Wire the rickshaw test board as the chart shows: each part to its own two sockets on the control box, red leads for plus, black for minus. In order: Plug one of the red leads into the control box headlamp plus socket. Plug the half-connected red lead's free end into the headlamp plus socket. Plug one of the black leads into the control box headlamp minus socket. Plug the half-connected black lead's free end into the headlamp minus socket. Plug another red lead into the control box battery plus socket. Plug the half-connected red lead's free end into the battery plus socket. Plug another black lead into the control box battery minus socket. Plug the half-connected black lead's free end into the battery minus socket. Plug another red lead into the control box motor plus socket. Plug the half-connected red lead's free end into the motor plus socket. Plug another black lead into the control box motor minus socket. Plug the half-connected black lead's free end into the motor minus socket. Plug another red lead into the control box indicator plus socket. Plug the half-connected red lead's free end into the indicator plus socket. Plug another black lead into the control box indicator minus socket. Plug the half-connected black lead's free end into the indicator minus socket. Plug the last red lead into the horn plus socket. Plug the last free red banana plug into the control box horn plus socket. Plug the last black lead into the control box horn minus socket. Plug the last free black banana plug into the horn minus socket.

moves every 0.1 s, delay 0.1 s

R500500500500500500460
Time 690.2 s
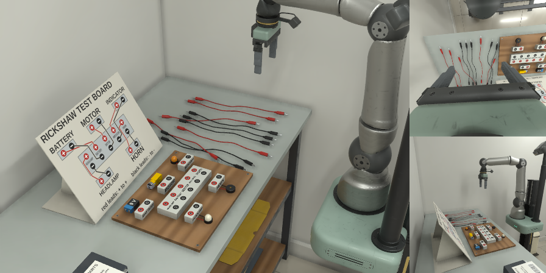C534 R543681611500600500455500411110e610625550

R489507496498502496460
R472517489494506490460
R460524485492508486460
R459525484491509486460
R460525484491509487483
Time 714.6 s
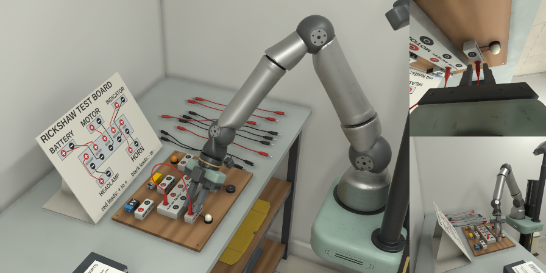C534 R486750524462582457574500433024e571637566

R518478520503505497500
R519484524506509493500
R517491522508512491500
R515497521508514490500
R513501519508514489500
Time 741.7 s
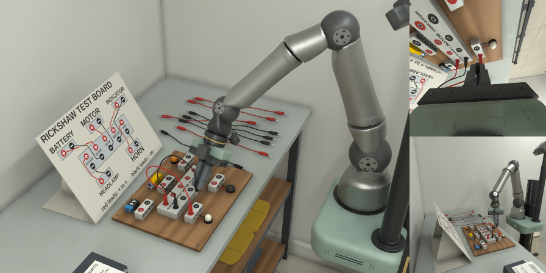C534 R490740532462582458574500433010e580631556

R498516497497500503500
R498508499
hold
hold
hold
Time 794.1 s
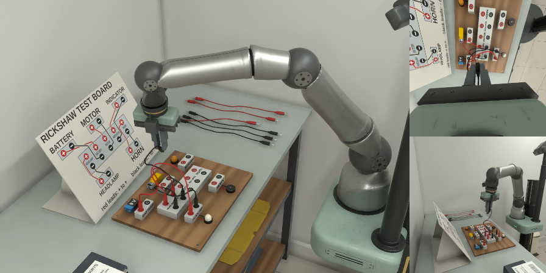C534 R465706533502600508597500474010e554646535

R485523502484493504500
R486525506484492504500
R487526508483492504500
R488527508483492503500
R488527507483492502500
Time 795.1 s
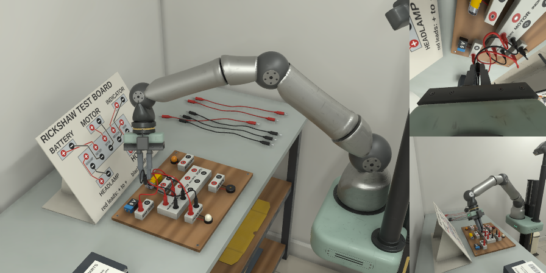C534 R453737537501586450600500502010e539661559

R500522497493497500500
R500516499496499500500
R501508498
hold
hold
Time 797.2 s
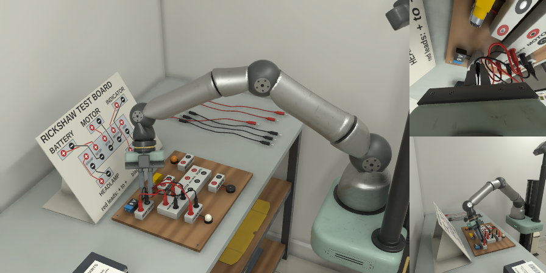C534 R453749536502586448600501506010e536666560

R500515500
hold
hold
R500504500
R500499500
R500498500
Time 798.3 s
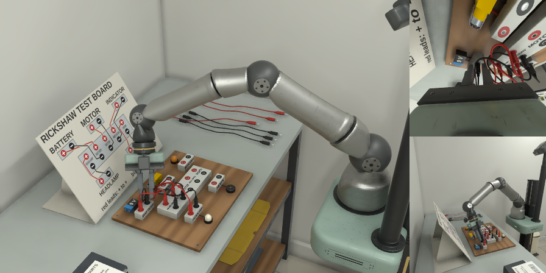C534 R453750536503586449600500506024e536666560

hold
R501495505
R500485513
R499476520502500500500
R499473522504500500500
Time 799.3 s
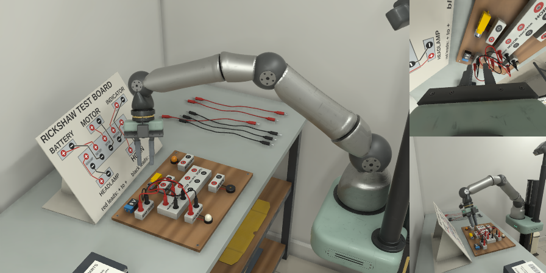C534 R453730551501592461600501505024e540661561

R500501500
hold
R500501502
R504504510501503497500
R511509526503508493500
R519515544506514488500e501503515
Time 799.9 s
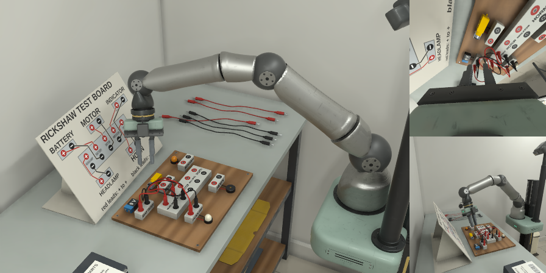C534 R454732555504593463600497502024e540661562

R528520560508519484500e502505525
R538523573510524480500e504507531
R550523583513528476500e506508536
R561523589515531474500e509509540
R571521591517533472500e513510543
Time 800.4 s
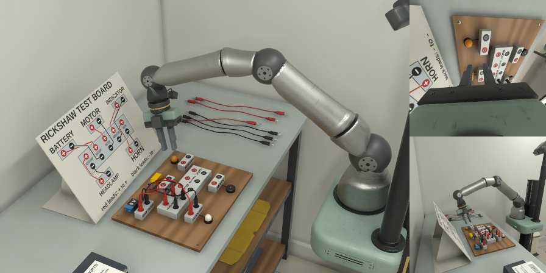C534 R471742588521594474588470463024e541664575

R579517588519534471500e517511544
R585514583521534471500e521511544
R587509575521533471500e523511541
R586505565521530473500e524510538
R580502555520526475500e526509534
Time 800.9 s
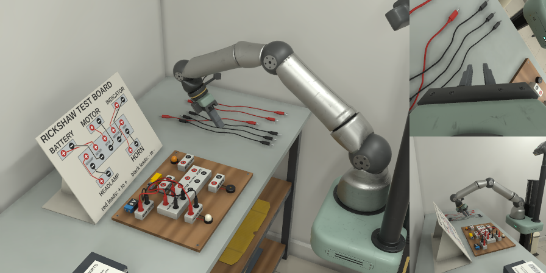C534 R514751635555581481524463410024e551669599

R572499544519522477500e524508529
R561498534516518480500e522507524
R548498524513514485500e518505518
R534498516509509489500e513504511
R518499508505504494500e506503506
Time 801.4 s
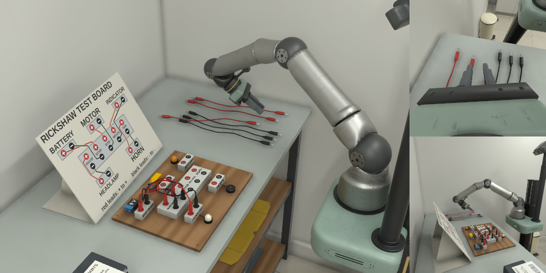C534 R553751658576561478475496403024e565674615

R506500502502501498500
R500499500
hold
hold
R504507498500508500500
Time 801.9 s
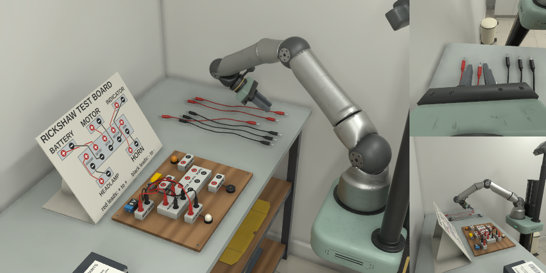C534 R555750660578559478473500404024e566674615

R507514496500514500500
R507518497500511500500
R504519497
R502516499500501500500
R501511500
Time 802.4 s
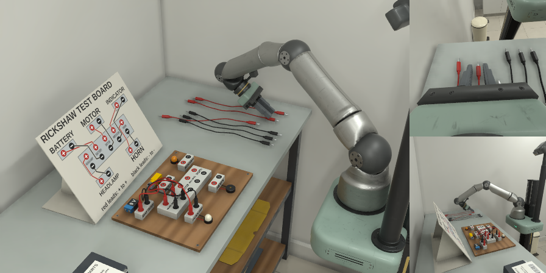C534 R558758658574559467459500409024e567679619

R500506500
hold
hold
R500499500500500500476
hold
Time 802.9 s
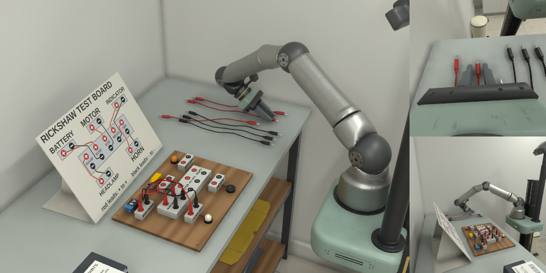C534 R558760658574559467459500409013e567680619

hold
hold
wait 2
R498485489502498505500
R495472477504496511500
R492474464506495514500
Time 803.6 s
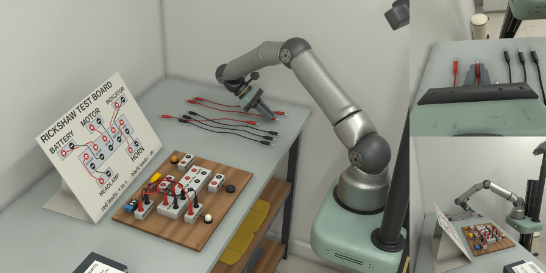C534 R557754653570566471462500408010e570669614

R489486457505494513500
R488490452504494513500
R488492450504494513500e519461467
R488493450504495513500
R489493451503495513500
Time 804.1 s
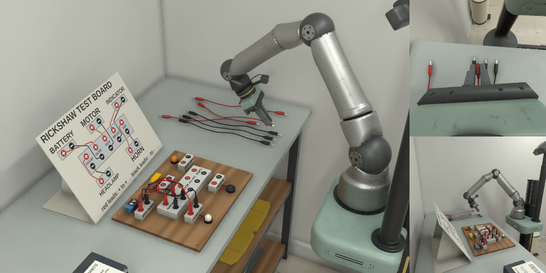C534 R551748627553583485473501404010e580645595

R489493450503494513500
R489494450503494514500
R489494450502495514500
R489493450502495514500
R489493449502494514500
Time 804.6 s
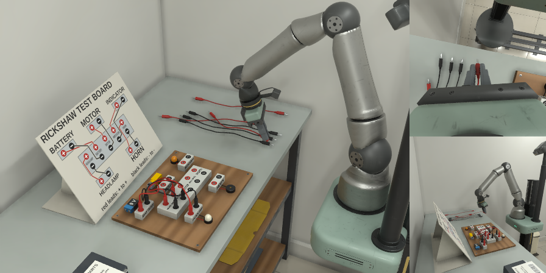C534 R545745599531595495483500401010e590631573

R489494449502494514500
R485494452501493514500
R479494456501492515500
R468494468500491515500
R459495481500490515500
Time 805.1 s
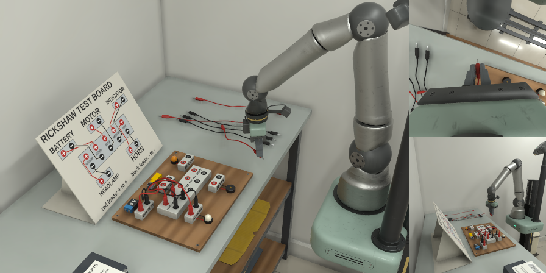C534 R535741575504600501498501400010e600626555

R453496491499489515500
R451496495499489515500
R450496497498489514500
R450496498498489514500
R450497498497489514500
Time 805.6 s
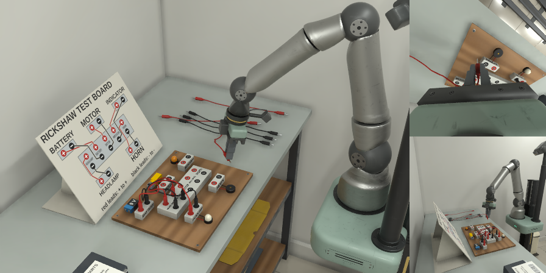C534 R508739571478597496519500402010e593628562

R451497497497489514500e483511528
R454499494496489514500
R460500488496490514500
R468503480496491513500
R476506475496491511500
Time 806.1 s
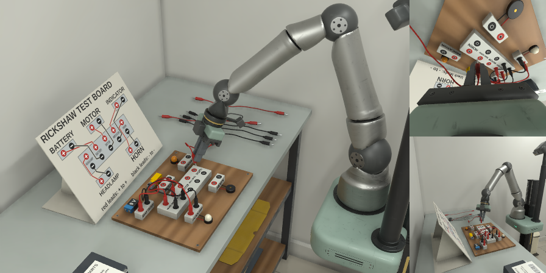C534 R485739565456588483538500407010e584634576

R482508475496493509500
R486508477496494508500
R490509483497496505500
R493511490498498503500
R496507494
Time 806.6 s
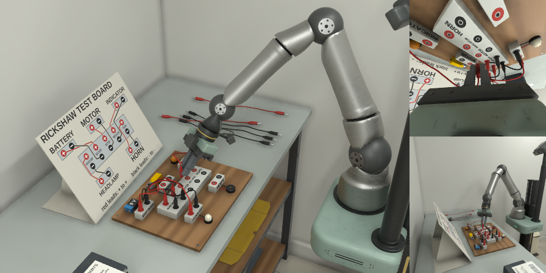C534 R478743555448581473546500411010e579639583

hold
R500500500500499500500
hold
hold
hold
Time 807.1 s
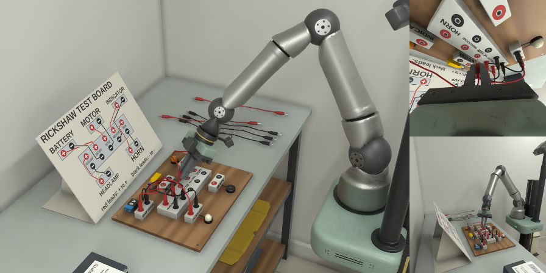C534 R478745554448581472547500412010e577640585

R500503500
R500507501
R500508501
R500506500
R500504500
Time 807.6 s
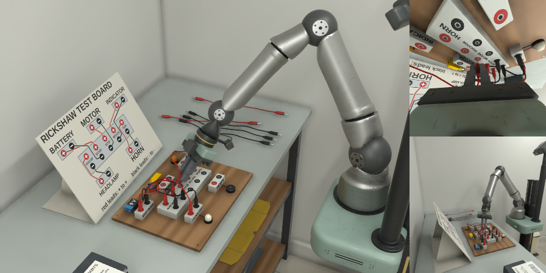C534 R478748554448581472547500412010e576642586

R500504500
R500503501
hold
hold
R500506501
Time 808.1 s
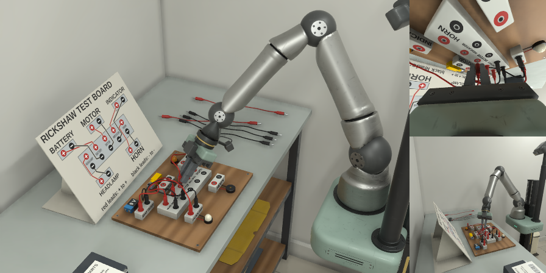C534 R478748554448580472547500412010e575642586

R500511500
R500513500
R500513500
R500511500
hold
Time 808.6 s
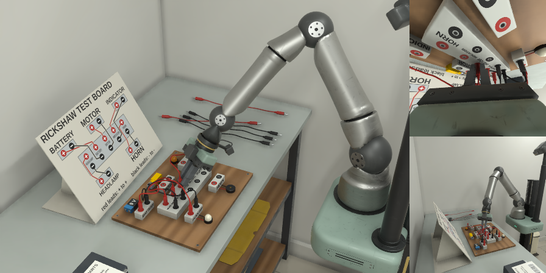C534 R478751554447580472547500412010e574644588

hold
R500504500
R500499500
R500498500
hold
hold
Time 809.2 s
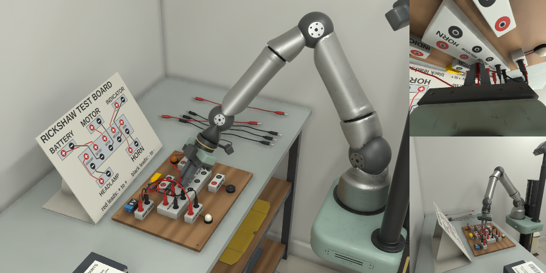C534 R478751554448581472547500412010e574643587

R500498500500500500514
hold
hold
hold
R506494504
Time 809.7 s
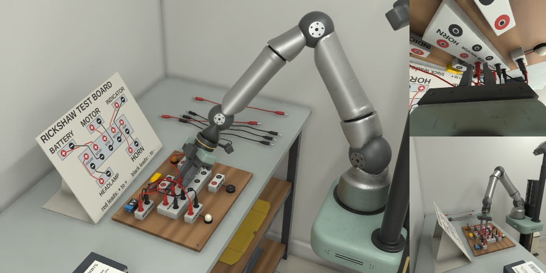C534 R478750554448581472547500412024e574643586

R515481510501500499500
R519477518503499495500
R516484523506496489500
R510493526508495485500
R506497527509495484500
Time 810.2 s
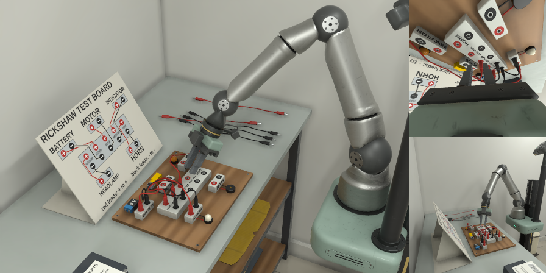C534 R485742563458588476550500414024e582637582

R505500527510496484500
R504501526510496484500
R504500525510495484500
R503501526511495484500
R503501525511495485500
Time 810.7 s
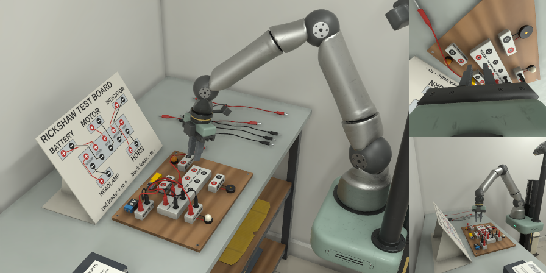C534 R487742577488599491558500419024e572640579

R503502525511495485500
R504503526512496485500
R503504525512496486500
R503505524512495486500
R503505525512495486500
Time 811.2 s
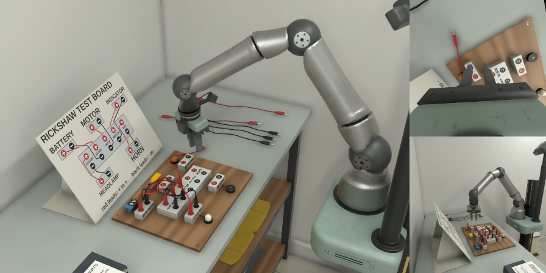C534 R489743591516598513565500424024e560648578

R503505525513495486500
R503505524513495487500
R503506524513495487500
R503506525513495487500
R502509521512496489500
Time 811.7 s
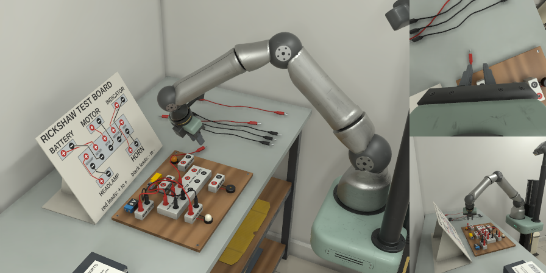C534 R491746605537585538572500430024e548657576

R502513515509497492500
R501512509505498495500
R500506504502499498500
hold
hold
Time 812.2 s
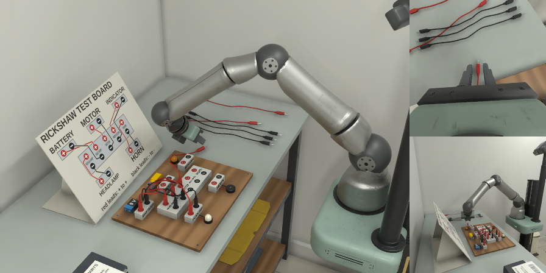C534 R491751611544575549575500433024e544662576

hold
hold
R501509501501501499500
R503517503502503499500
R502519504502503499500
R502515503501502499500
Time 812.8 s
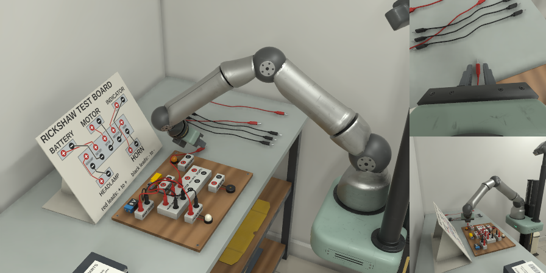C534 R492756612546574549572500431024e541665576

R501512501
R500508500500501500500
R500504500
hold
hold
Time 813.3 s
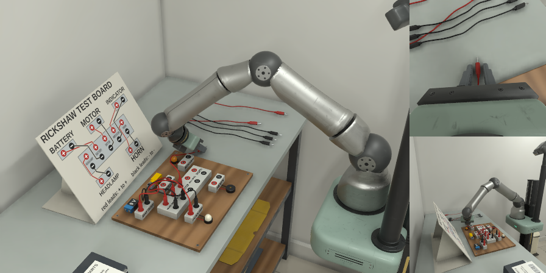C534 R492760612548573549571500430024e540667577

hold
hold
R500500500500500500476
hold
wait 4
R498482496499499501500
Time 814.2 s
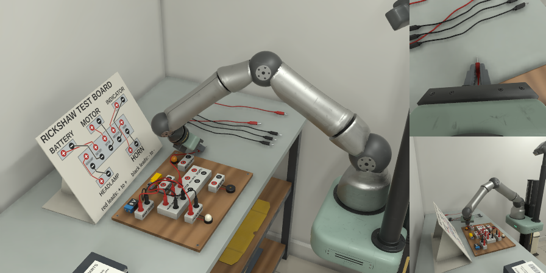C534 R492760612548573549571500430010e540667577

R497464491497498503500e515479498
R495455485496498504500e519475497
R494455482495498504500
R492455478494497505500
R491454477494497506500
